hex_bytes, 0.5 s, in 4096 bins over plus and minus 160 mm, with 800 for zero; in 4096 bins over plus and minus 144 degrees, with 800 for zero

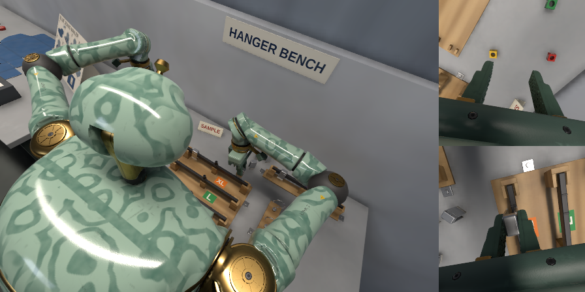R 172 628 417, 21 97 -13, -54 0 -84, 17. L -239 540 704, 0 100 0, 15 0 99, 50. Base. Camera 751, 11 76 64, 99 -14 0

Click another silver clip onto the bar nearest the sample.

7DE80B83A800800800FFF8008008008008008008B2800800800
